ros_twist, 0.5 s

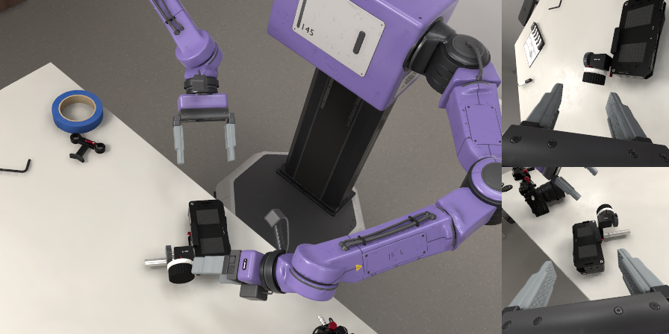R 477 -22 901, 53 66 -53, 78 -63 0, 90. L 646 157 895, 24 -72 -65, -57 44 -69, 64. Camera 1055 417 1840, -53 -30 -79, -65 75 14

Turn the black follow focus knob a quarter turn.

finished: true
